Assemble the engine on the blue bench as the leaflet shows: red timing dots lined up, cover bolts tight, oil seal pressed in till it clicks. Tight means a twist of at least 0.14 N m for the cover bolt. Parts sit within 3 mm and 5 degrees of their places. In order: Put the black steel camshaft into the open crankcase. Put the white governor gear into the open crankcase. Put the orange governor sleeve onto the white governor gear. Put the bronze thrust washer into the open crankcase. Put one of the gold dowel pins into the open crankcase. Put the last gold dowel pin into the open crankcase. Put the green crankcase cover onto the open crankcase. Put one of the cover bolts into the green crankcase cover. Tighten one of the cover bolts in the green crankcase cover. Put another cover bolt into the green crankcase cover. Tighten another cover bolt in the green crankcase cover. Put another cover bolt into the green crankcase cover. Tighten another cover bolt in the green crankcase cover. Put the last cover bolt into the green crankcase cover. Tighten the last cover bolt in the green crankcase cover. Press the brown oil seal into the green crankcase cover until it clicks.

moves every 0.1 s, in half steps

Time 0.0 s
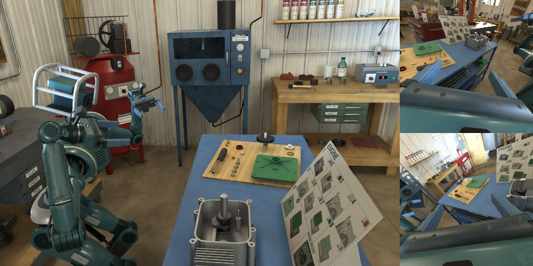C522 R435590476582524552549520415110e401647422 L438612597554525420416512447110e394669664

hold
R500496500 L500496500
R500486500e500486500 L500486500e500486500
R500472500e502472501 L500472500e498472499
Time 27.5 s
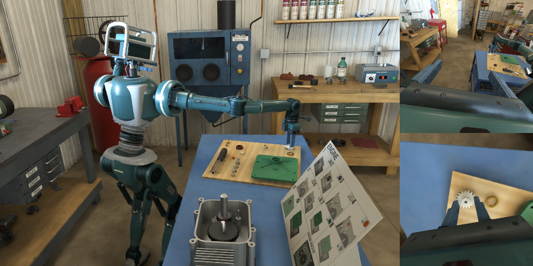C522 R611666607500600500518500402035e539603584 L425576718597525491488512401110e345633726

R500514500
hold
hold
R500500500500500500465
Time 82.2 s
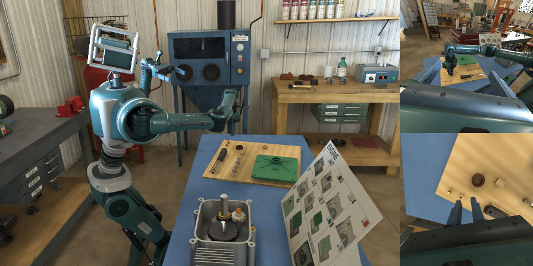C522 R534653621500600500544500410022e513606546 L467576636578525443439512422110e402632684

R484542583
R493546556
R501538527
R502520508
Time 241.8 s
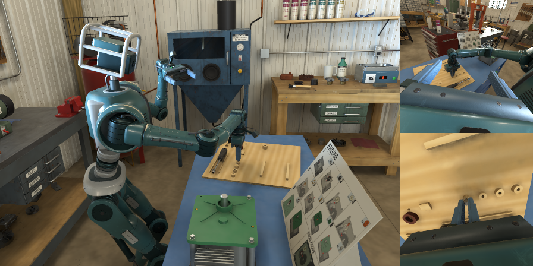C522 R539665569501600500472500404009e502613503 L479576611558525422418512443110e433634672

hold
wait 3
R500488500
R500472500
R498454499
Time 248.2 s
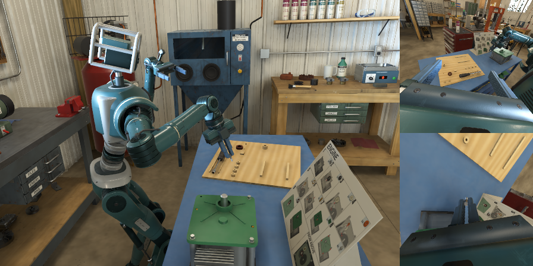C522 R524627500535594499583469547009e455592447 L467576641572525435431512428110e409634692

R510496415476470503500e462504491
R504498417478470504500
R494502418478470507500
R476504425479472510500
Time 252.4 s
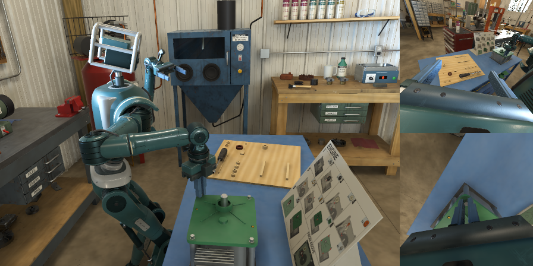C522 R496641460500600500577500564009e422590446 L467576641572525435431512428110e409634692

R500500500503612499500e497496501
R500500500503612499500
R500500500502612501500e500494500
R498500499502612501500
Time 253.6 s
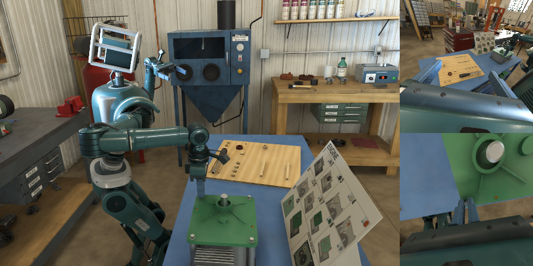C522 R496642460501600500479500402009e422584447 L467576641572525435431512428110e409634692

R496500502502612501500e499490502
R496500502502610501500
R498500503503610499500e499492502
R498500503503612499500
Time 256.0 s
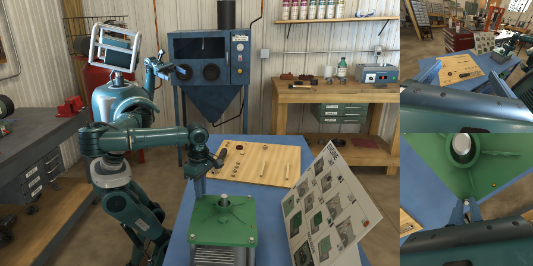C522 R496642460501600500458500409016e422584447 L467576641572525435431512428110e409634692

R500500500500392500500
R500500500498390499500e503510499
R500500500497390501500
R500500500497392501500e501510498
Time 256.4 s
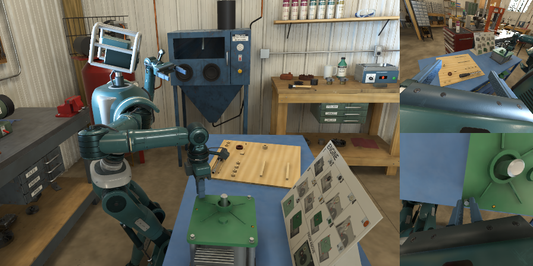C522 R496642460500600500537500407016e422586447 L467576641572525435431512428110e409634692

R500500500498392499500
R500500500500390500500e497516498
R500500500499392502500
R500500500497392501500
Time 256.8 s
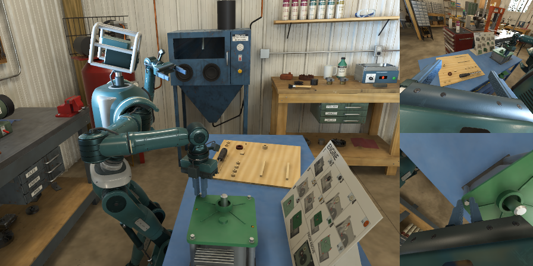C522 R496642460500600501592500462016e422588446 L467576641572525435431512428110e409634692

R500500500498392499500e496508499
R500500500498392499500
R500500500497390501500e501512498
R500500500497390501500
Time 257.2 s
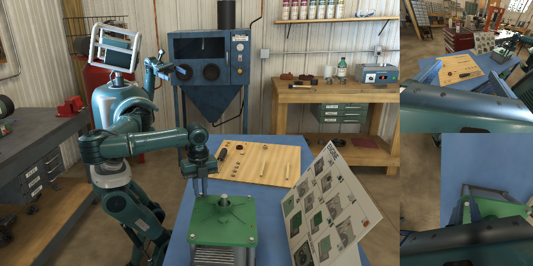C522 R496642460501600500592499540016e422590446 L467576641572525435431512428110e409634692

R500500500499392502500
R500500500499392502500e501508498
R500500500500398500500
R500500500500436500500
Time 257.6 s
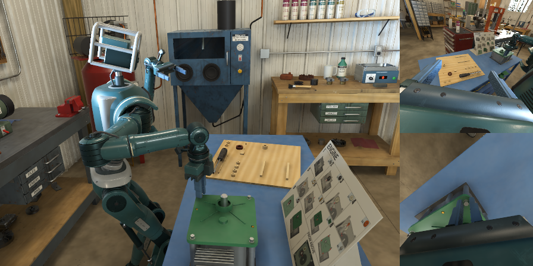C522 R496642460500600501536499593016e422591446 L467576641572525435431512428110e409634692

R500500500500476500500
hold
hold
R500500500500502500484
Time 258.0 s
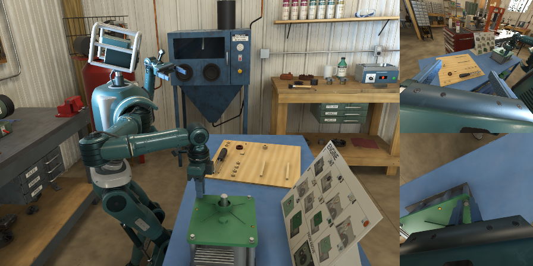C522 R496642460500600501526499597016e422591446 L467576641572525435431512428110e409634692

hold
R500500500500500500500
hold
R500500500500508500500
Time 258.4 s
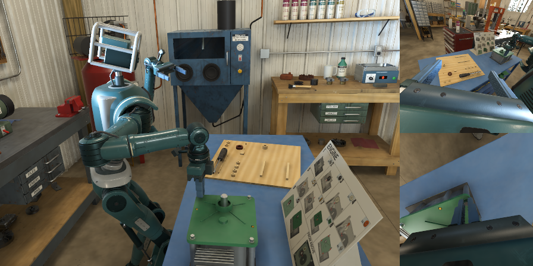C522 R496642460500600501526499596009e422591446 L467576641572525435431512428110e409634692

R500500500500544500500
R500500500500584500500e500498500
R500500500502606501500
R500500500503610499500e497500501
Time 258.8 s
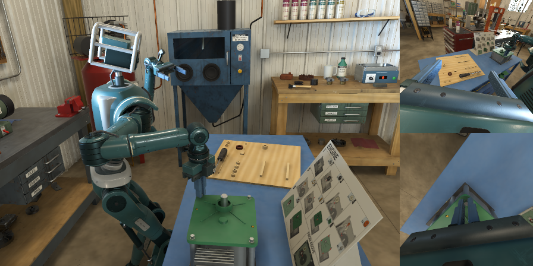C522 R496642460500600500571500570009e422590446 L467576641572525435431512428110e409634692

R500500500503608499500
R500500500502608501500
R500500500502608501500e500494500
R500500500500608500500
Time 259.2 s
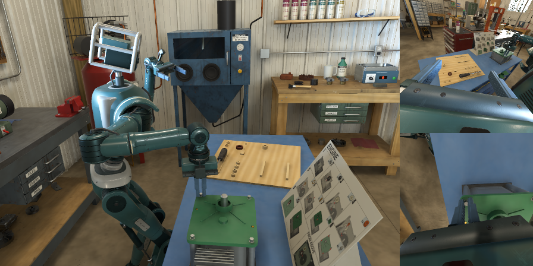C522 R496642460500600501600500498009e422589446 L467576642572525435431511428110e409634692

R498500499501610498500
R497500501503610499500e496492502
R497500501502608501500
R497500501502608501500e500498500
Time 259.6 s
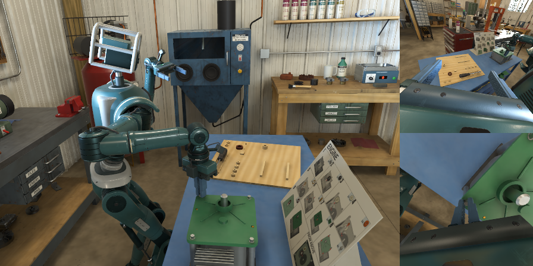C522 R496642460501600500568500426009e422587446 L467576641572525435431512428110e409634692

R497500501502610501500
R497500501502610501500
R497500501502608501500e499488502
R497500501502608501500
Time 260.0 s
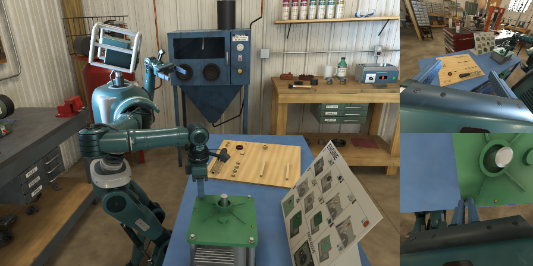C522 R496642460501600500493500400009e422585447 L467576641572525435431512428110e409634692

R497500501503610499500e499494502
R496500502503610499500
R498500503502608501500
R498500503503608502500e500494500
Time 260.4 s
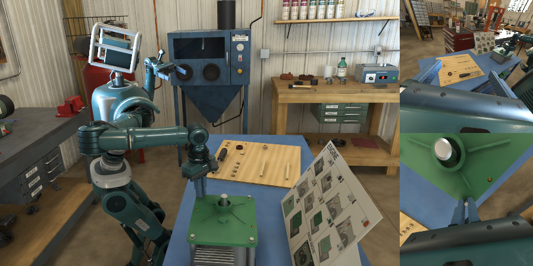C522 R496642460501600499423500436009e422582447 L467576641572525435431512428110e409634692

R498500503504608501500
R498500503504610501500
R498500503503610499500e501488503
R498500503503608499500
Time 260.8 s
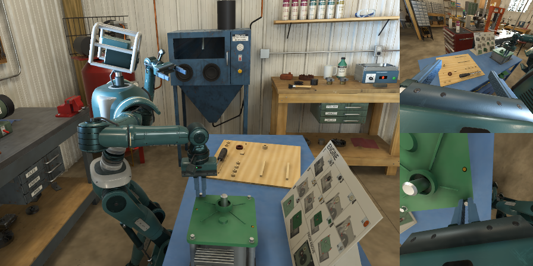C522 R496642460501600500401501511009e422580447 L467576641572525435431512428110e409634692

R499500502503608499500
R499500502504602501510e503490502
R501500503502564501507
R501500503500524500500
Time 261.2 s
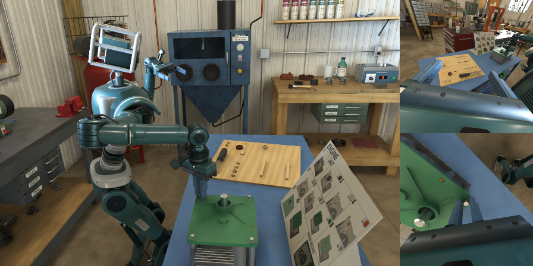C522 R496642460500600500429500571016e422578448 L467576642572525435431512428110e409634692

hold
R500500500500492500500
R500500500500454500500
R500500500500414500500e499514497
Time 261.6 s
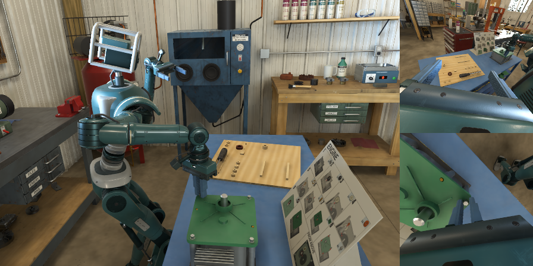C522 R496642460500600500421500562016e422578448 L467576641572525435431512428110e409634692

R498500499500396500500
R498500499497392501500
R500500500497392501500e499514497
R502500501498390499500
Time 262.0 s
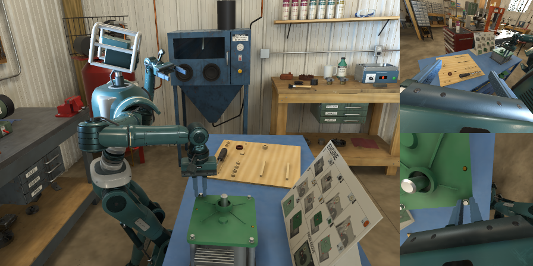C522 R496642460500600500401500488016e422581447 L467576641572525435431512428110e409634692

R501500498500392500500
R498500499497392501500e501510498
R500500500497390501500
R500500500498390499500e501514498
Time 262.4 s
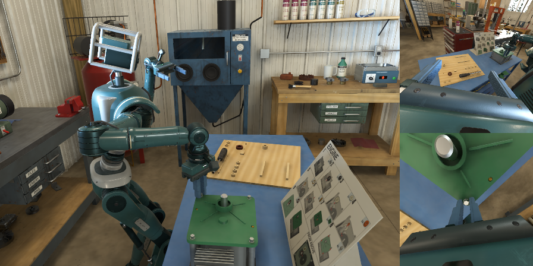C522 R496642460500600500440500420016e422583447 L467576641572525435431512428110e409634692

R500500500500392500500
R500500500498392499500e498512499
R500502500498392499500
R500500500497390501500e501512498
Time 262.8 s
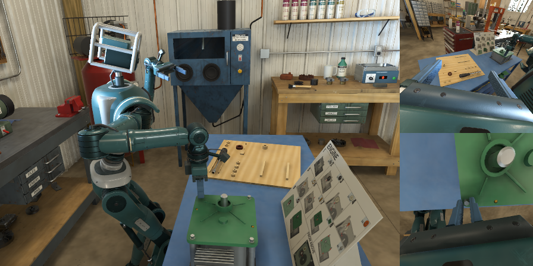C522 R496642460501600500516500401016e421586447 L467576641572525435431512428110e409634692

R500500500497390501500
R500500500500392500500
R500500500500392500500e501512498
R500500500498390499500
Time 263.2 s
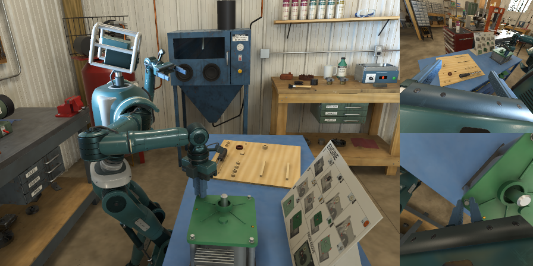C522 R496642460500600501582500443016e422588446 L467576642572525435431511428110e409634692

R500500500497390501500
R500500500497392501500e498508499
R500500500497392501500
R500500500498392499500e503514499
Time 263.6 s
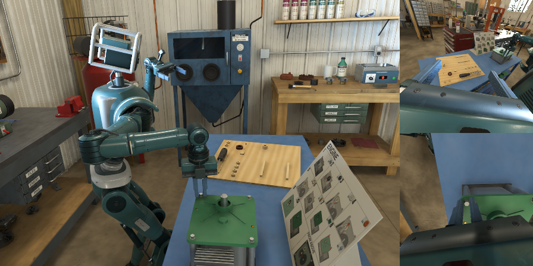C522 R496642460501600500598499520016e422589446 L467576641572525435431512428110e409634692

R500500500500392500500
R500500500499390502500
R500500500497392501500e503504499
R500500500498400499500
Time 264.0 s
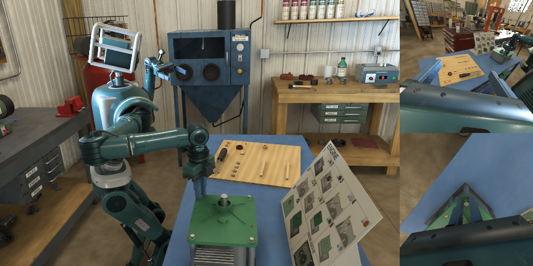C522 R496642460500600500553500585016e422590446 L467576641572525435431512428110e409634692

R500500500500436500500
R500500500500476500500
hold
hold
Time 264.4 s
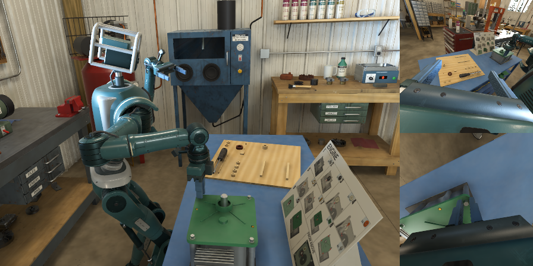C522 R496642460501600501527499596016e422591446 L467576641572525435431512428110e409634692

R500500500500500500484
hold
hold
hold
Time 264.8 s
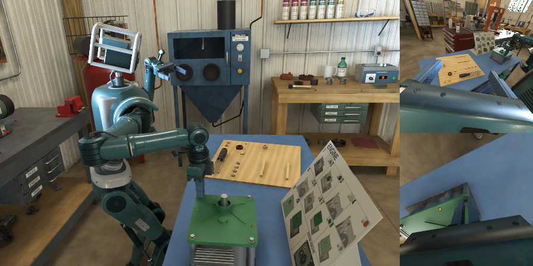C522 R496642460501600501527499596009e422591446 L467576641572525435431512428110e409634692

R500500500500508500500
R500500500500546500500e500502500
R500500500502586501500
R500500500502604501500e503498499
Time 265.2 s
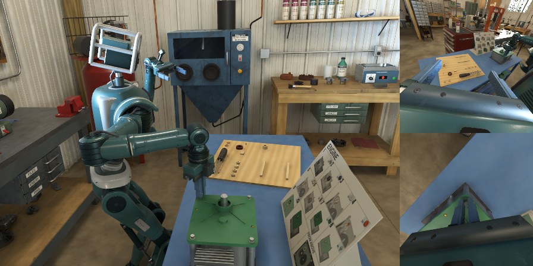C522 R496642460500600501564499577009e422590446 L467576641572525435431511428110e409634692

R500500500502608501500
R500500500501608498500
R500500500501608498500e499494502
R500500500503610499500
